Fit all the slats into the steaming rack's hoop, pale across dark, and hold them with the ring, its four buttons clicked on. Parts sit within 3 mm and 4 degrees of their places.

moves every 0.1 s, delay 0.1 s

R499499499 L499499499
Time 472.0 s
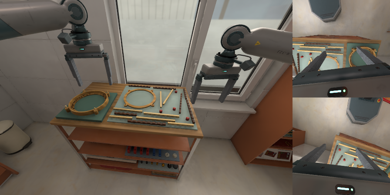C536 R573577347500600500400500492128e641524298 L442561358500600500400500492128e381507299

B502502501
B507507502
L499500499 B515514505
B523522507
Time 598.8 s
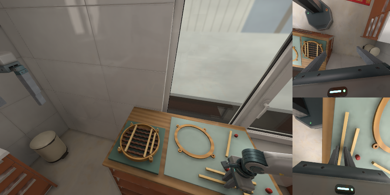C536 R609678296500600500526500596021e666562257 L388561321500600500400500492128e344525256

hold
hold
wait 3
R499487500
R495476502
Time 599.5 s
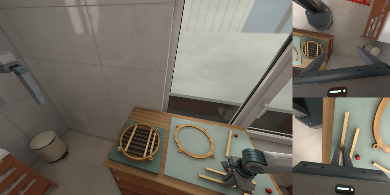C536 R609677296500600500526500596011e666562256 L388561321500600500400500492128e344525256

R478472510
R458476520500501500500
R442482529500504500500
R435486533500509500500
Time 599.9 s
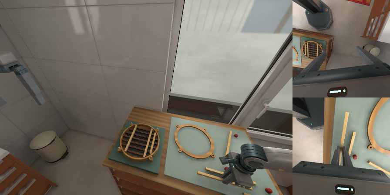C536 R601670300500600500527500596011e664562266 L388561321500600500400500492128e344525256

R435489533500515500500e468510578
R438490530500521501500e464509572
R442490527501524501500e462508565
R445491526501525501500e461508559
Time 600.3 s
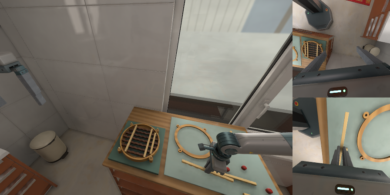C536 R578666311500600500546500589011e653565289 L388561321500600500400500492128e344525255

R447491525501526500500
R447492526500526500500
R447492526500526500500
R447492526500526501500
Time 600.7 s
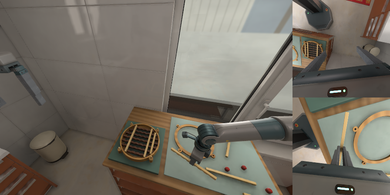C536 R563664319501600500567500574011e640568306 L388561321500600500400500492128e344525255

R448491526501526501500e454507541
R448491525501526501500e455505538
R448492525501526500500e452505537
R448492525500526500500e451506534
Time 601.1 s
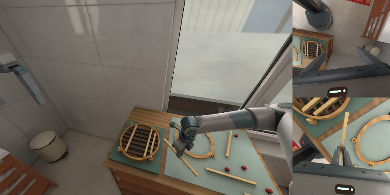C536 R546662327500600500585500552011e625571318 L388561321500600500400500492128e344525255

R447492526500526501500e450506531
R448492526500526501500
R448491526501526501500
R449491525501526500500
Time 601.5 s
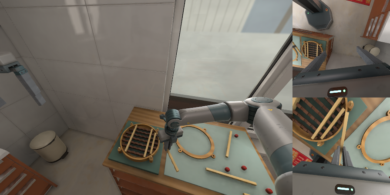C536 R527659337500600499598500521011e609572328 L388561321500600500400500492128e344525255

R448491525501526500500
R448492526501526500500
R445492527500525501500
R442494529500523501500e441503516
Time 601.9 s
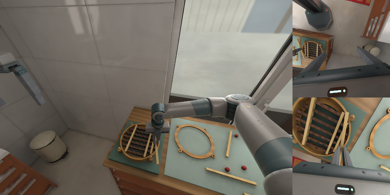C536 R512657344501600500600499496011e593574334 L388561321500600500400500492128e344525255

R441504529501518501500e439506513
R445515527501512500500
R461524519501507500500
R478525511
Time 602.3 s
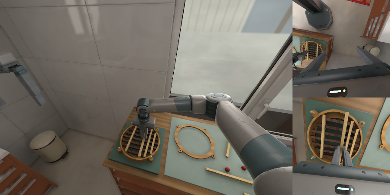C536 R494659353501600499597499476011e574577337 L388561321500600500400500492128e345525255

R492518505
R499510501501500501500
hold
hold
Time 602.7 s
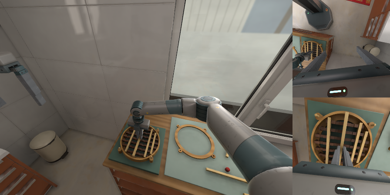C536 R490665355500600500597500474011e571580337 L389561321500600500400500492128e344525255

hold
hold
R501500499
R502501498
